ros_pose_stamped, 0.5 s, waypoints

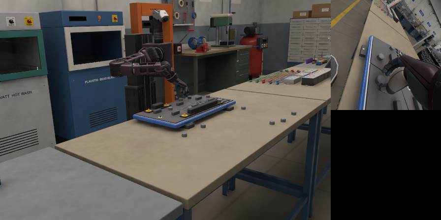R 329 -285 69, 0 0 -100, 70 72 0, 28, tips 13 19 105, 20 59 105, 5 60 105, -9 34 55, -18 33 49. Base. Camera 1048 -1898 468, -44 86 -26, 89 45 -3
pose: {position: {x: 0.3294, y: -0.2845, z: 0.0687}, orientation: {x: -0.375, y: -0.927, z: 0.001, w: 0.001}}
gripper: {position: 0.0282}
thumb: {thumb_x: 0.0127, thumb_y: 0.0187, thumb_z: 0.1047}
index: {index_x: 0.0205, index_y: 0.0594, index_z: 0.1051}
middle: {middle_x: 0.0054, middle_y: 0.0598, middle_z: 0.1052}
ring: {ring_x: -0.0086, ring_y: 0.0342, ring_z: 0.0545}
little: {little_x: -0.0181, little_y: 0.0330, little_z: 0.0491}
base: {forward: 0.0000, left: 0.0000, turn_left: 0.000}

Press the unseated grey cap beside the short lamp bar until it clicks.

pose: {position: {x: 0.3285, y: -0.2842, z: 0.0771}, orientation: {x: -0.375, y: -0.927, z: 0.001, w: 0.002}}
gripper: {position: 0.0092}
thumb: {thumb_x: 0.0128, thumb_y: 0.0296, thumb_z: 0.1047}
index: {index_x: 0.0199, index_y: 0.0512, index_z: 0.1051}
middle: {middle_x: 0.0054, middle_y: 0.0496, middle_z: 0.1053}
ring: {ring_x: -0.0086, ring_y: 0.0341, ring_z: 0.0553}
little: {little_x: -0.0179, little_y: 0.0331, little_z: 0.0499}
base: {forward: 0.0000, left: 0.0001, turn_left: 0.001}
